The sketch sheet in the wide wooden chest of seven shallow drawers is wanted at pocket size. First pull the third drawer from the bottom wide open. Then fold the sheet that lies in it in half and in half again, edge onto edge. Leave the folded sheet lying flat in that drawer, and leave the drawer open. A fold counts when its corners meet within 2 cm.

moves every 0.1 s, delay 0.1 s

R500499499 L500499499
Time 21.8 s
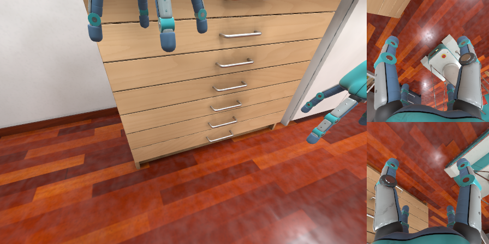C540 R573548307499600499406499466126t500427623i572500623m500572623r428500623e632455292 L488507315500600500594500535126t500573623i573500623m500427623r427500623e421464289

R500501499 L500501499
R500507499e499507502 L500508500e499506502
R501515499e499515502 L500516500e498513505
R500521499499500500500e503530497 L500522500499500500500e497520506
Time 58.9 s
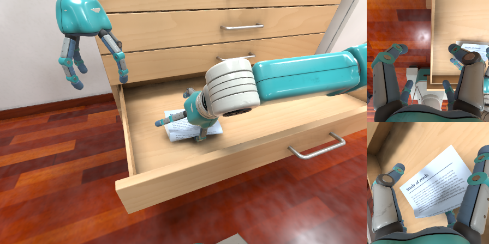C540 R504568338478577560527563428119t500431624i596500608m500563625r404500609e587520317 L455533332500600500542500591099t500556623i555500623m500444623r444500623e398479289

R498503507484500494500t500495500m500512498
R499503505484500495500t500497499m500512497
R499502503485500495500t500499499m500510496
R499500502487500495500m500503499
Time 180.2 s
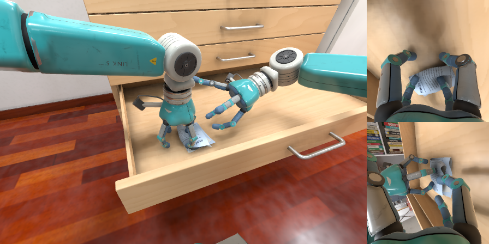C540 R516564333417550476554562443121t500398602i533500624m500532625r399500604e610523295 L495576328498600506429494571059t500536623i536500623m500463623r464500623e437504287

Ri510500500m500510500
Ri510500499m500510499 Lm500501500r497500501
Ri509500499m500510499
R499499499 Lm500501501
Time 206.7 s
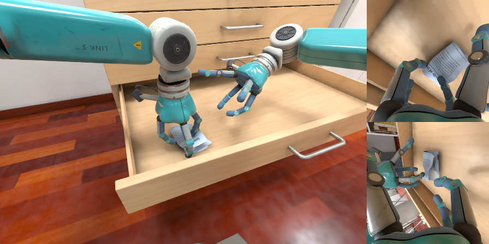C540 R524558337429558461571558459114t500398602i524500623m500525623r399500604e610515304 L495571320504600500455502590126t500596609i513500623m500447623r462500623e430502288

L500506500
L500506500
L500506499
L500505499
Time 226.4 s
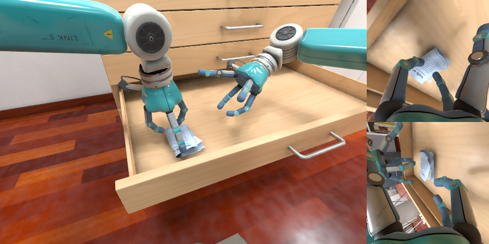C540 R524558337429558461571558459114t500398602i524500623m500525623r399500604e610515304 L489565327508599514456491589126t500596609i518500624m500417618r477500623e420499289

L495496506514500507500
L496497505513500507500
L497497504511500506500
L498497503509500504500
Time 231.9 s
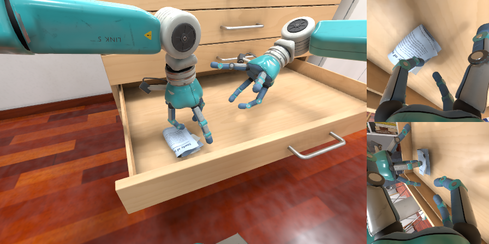C540 R533555341429558461571558459114t500398602i524500623m500525623r399500604e613511304 L502567331512599509442500581126t500596609i518500624m500417618r477500623e435501288

L500499500500500500500
hold
L500498500
hold
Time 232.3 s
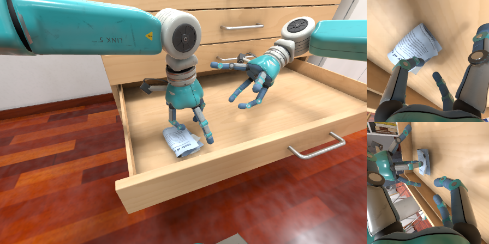C540 R532555341429559461571558459114t500398602i524500623m500525623r399500604e613511304 L502567331512599509442500581126t500596609i518500624m500417618r477500623e435501288

hold
L499498500
L499498501
hold
hold
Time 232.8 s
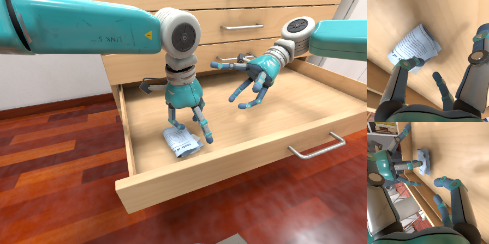C540 R532555341429558461571558459114t500398602i524500623m500525623r399500604e613511304 L501567332512599509442500581126t500596609i518500624m500417618r477500623e435501288

hold
Lt500498501i504500501r496500502
Lt500493505i522500504m500503502r485500504
Lt500486510i544500502m500507504r451500500
Lt500482512i561500492m500509505r442500492
Lt500484509i552500486m500508504r450500487
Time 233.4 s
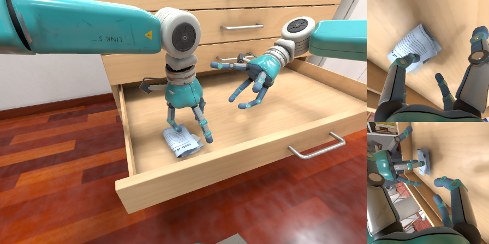C540 R532555341429558461571558459114t500398602i524500623m500525623r399500604e613511304 L501567332512599509442500581126t500586616i546500628m500421620r450500628e435501288

Lt500490505i533500486
hold
Li510500493r489500492
Lr491500493
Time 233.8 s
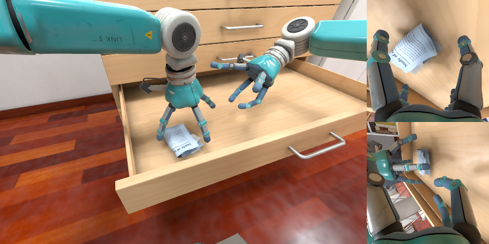C540 R532555341429558461571558459114t500398602i524500623m500525623r399500604e613511304 L501567332512599509442500581126t500573623i588500615m500427623r412500615e435501288

Lt500499500i509500493m500502500
Lt500484505i507500494m500515504
Lt500477507
Lt500477506m500515504
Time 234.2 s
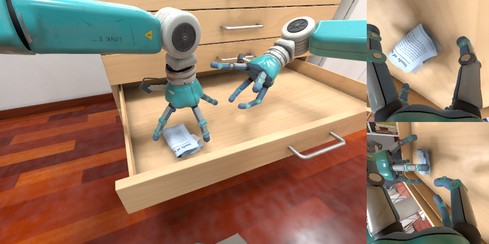C540 R532555341429558461571558459114t500398602i524500623m500525623r399500604e613511304 L501567332512599509442500581118t500565626i597500608m500434625r404500609e435501288

Lt500484502m500515502
Lm500515502
Lt500495499m500515501
Lt500494499m500515500
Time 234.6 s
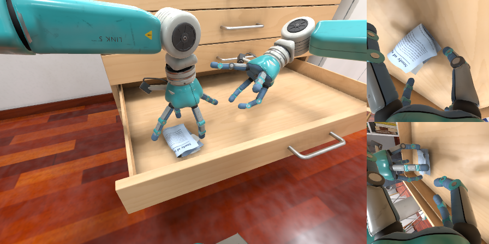C540 R532555341429558461571558459114t500398602i524500623m500525623r399500604e613511304 L501567332512599509442500581083t500545630i597500607m500449628r404500609e435501288

Lt500492498
Lt500490498m500508499
Lt500490497m500506499
Lt500491496m500505498
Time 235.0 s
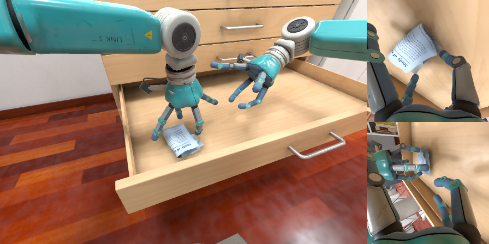C540 R532555341429558461571558459114t500398602i524500623m500525623r399500604e613511304 L501567332512599509442500581058t500535627i597500607m500464628r404500609e435501288

Lt500493496m500504498
Lm500504498
Lm500504498
L500499499m500504498
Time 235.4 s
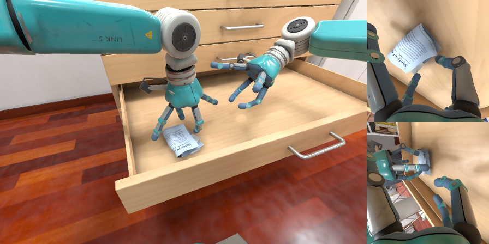C540 R532555341429558461571558459114t500398602i524500623m500525623r399500604e613511304 L501567332512599509442500581043t500527623i597500607m500470625r404500609e435501288

hold
Lm500502499
hold
hold
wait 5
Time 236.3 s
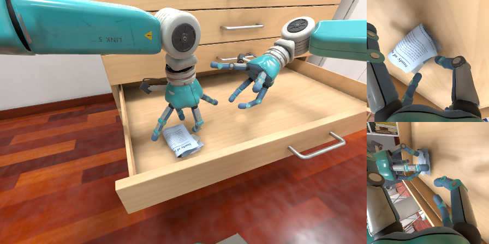C540 R532555341429558461571558459114t500398602i524500623m500525623r399500604e613511304 L501567332512599509442500581040t500527623i597500607m500473624r404500609e435501288

hold
hold
hold
hold
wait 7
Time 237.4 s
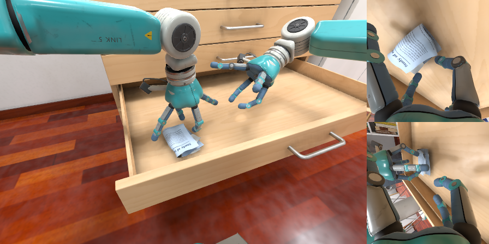C540 R532555341429558461571558459114t500398602i524500623m500525623r399500604e613511304 L501567332512599509442500581040t500527623i597500607m500473624r404500609e435501288

hold
hold
hold
hold
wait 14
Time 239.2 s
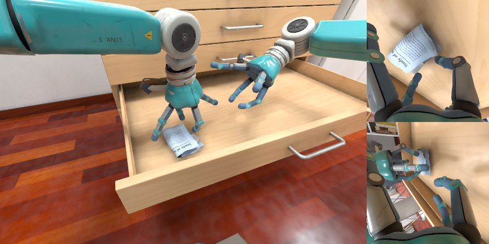C540 R532555341429558461571558459114t500398602i524500623m500525623r399500604e613511304 L501567332512599509442500581040t500527623i597500607m500473624r404500609e435501288

L501502500
L501506500499500499500
L500509499
L500510500499500499500
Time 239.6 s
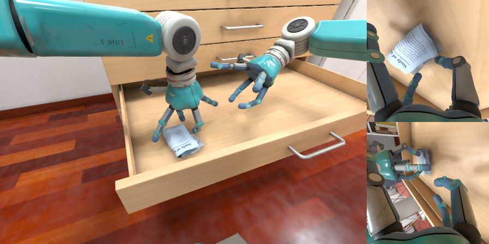C540 R532555341429558461571558459114t500398602i524500623m500525623r399500604e613511304 L502569332513599508442501581040t500527623i597500607m500473624r404500609e436502288

L501509500499500499500
L501507500499500499500
L500503500
hold
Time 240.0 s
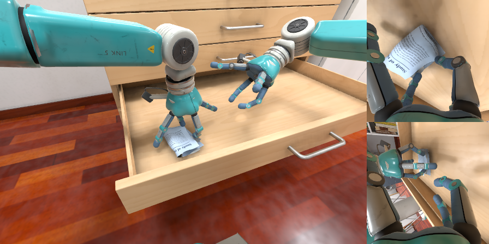C540 R532555341429558461571558459114t500398602i524500623m500525623r399500604e613511304 L502573332514599507442503581040t500527623i597500607m500473624r404500609e437504287

L500499499
hold
hold
L500500500
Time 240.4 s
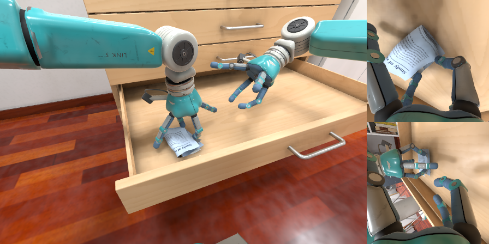C540 R532555341429558461571558459114t500398602i524500623m500525623r399500604e613511304 L502573332514599507442503581040t500527623i597500607m500473624r404500609e437504287

L500502500
L500503500
L500504499
L500504499
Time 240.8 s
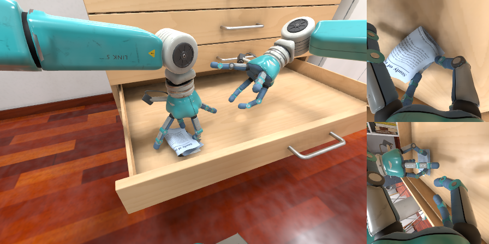C540 R532555341429558461571558459114t500398602i524500623m500525623r399500604e613511304 L502574332514599507442503581040t500527623i597500607m500473624r404500609e437504286

L500504500
L500504500
L501503499
hold
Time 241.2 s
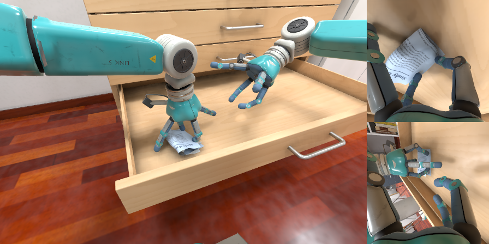C540 R532555341429559461571558459114t500398602i524500623m500525623r399500604e613511304 L502577332514599507442503581040t500526623i597500607m500473624r404500609e438505286

R501499500 L500500500
hold
hold
hold
L500500500499500500500
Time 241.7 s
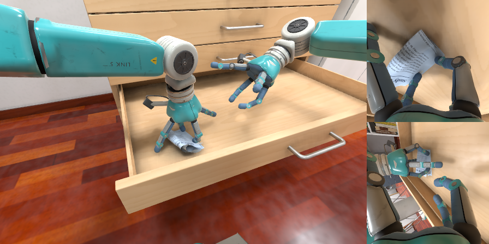C540 R533555341429558461571558459114t500398602i524500623m500525623r399500604e613511304 L502577332514599507442503581040t500526623i597500607m500473624r404500609e439505286

L500501500499500501500
hold
hold
hold
L500501499
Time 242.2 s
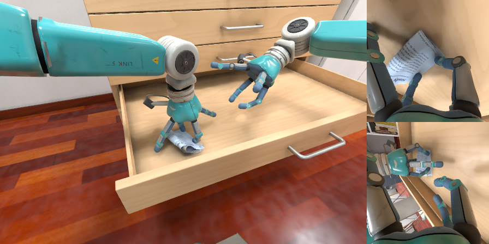C540 R533555341429559461571558459114t500398602i524500623m500525623r399500604e613511304 L502577332513599506442503581040t500526622i597500607m500473624r404500609e440505286

L500502499501500500500
L500503499
L500503499501500501500
hold
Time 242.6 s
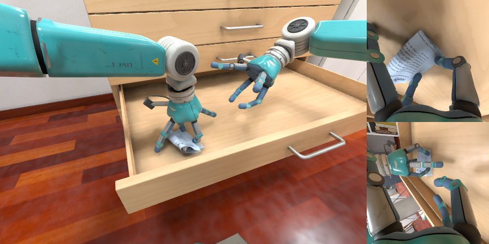C540 R533555341429559461571558459114t500398602i524500623m500525623r399500604e613511304 L502578332513599507442502581040t500526622i597500607m500473623r404500609e439505286

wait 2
Lm500491500
hold
Lm500490501
Lm500490501
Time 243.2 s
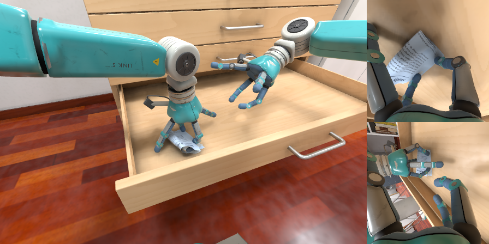C540 R533555341429558461571558459114t500398602i524500623m500525623r399500604e613512304 L502578332512599508442501581041t500525622i597500607m500470622r404500609e439505286

hold
hold
hold
hold
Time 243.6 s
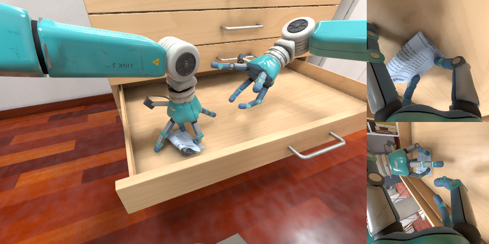C540 R533555341429559461571558459114t500398602i524500623m500525623r399500604e613511304 L502578332512599508442501581044t500524622i597500607m500467622r404500609e440505286

hold
Lm500486501
hold
Lm500486501
Lm500486500
hold
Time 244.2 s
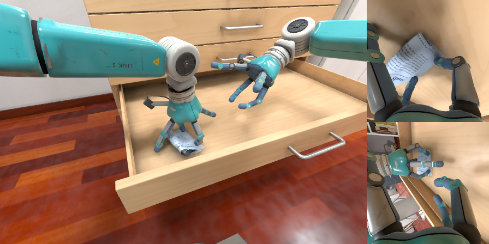C540 R533555341429559461571558459114t500398602i524500623m500525623r399500604e613511304 L502578332512599508442501581051t500524622i597500607m500460622r404500609e440505286

hold
Lm500492501
Lm500494501
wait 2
L500503498
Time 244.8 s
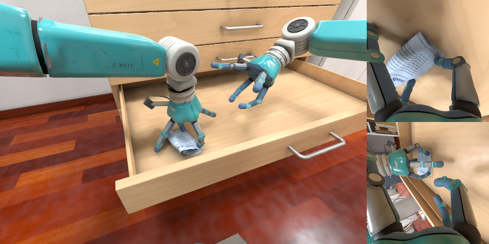C540 R533555341429559461571558459114t500398602i524500623m500525623r399500604e613511304 L502578332513599508442501581058t500524622i597500607m500452623r404500609e440505286

L500504498
L500505498501500500500
L500506498
hold
hold
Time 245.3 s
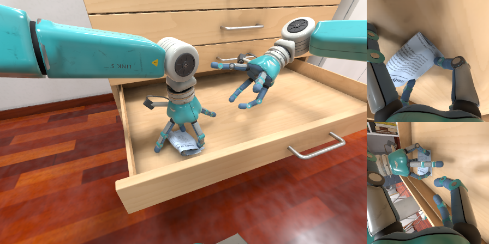C540 R533555341429559461571558459114t500398602i524500623m500525623r399500604e613512304 L502578332513599509442501581058t500524622i597500607m500452623r404500609e439505286

hold
Lm500491500
hold
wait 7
Lm500494501
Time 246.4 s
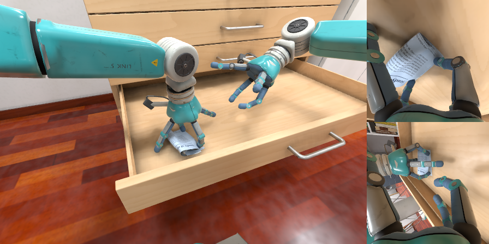C540 R533555341429559461571558459114t500398602i524500623m500525623r399500604e613512304 L502578332513599509442501581059t500523621i597500607m500451622r404500609e439505286

Lm500495501
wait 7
Lt500514502
hold
hold
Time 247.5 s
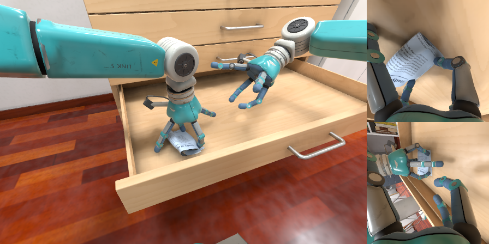C540 R533555341429559461571558459114t500398602i524500623m500525623r399500604e613512304 L502578332513599508442501581060t500526622i597500607m500453623r404500609e439506286

hold
hold
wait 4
Lt500517502
hold
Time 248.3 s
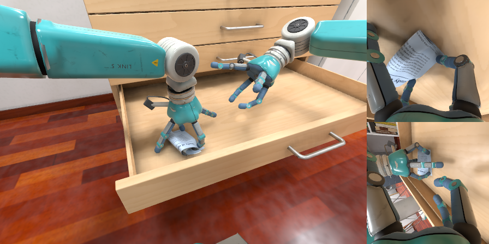C540 R533555341429559461571558459114t500398602i524500623m500525623r399500604e613511304 L502578332513599508442501581063t500530622i597500607m500454623r404500609e439506286

Lt500520501
Lt500526501
Lt500527500
Lt500527497
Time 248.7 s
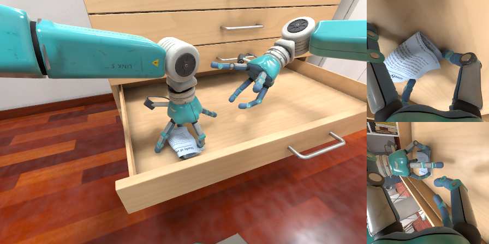C540 R533555341429559461571558459114t500398602i524500623m500525623r399500604e613512304 L502578332513599509442500581087t500552623i597500607m500452623r404500609e439506286

L499506499t500517497m500494501
Lt500496501m500494501
Lt500483503
Lt500482502
